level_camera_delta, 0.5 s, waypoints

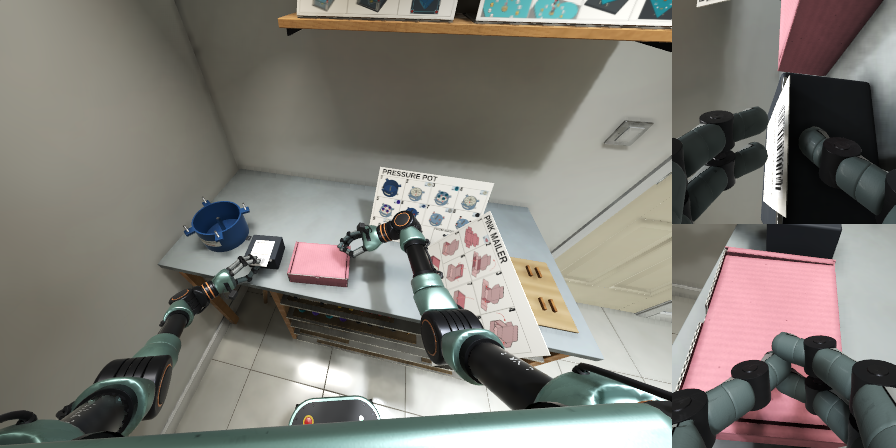R 26 645 465, -80 59 8, 0 -13 99, 0, tips 0 -5 144, 12 1 146, -12 2 145. L -291 705 435, 73 11 68, -2 99 -14, 18, tips 0 18 144, 12 -17 146, -12 -17 146. Base. Head -3 48. Camera 1580, 0 75 67, 100 0 0

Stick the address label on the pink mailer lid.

R500500500500500500501t500499500i500501500m500501500 L500500500500500500491t500496500i500506500m500505500 B500500500
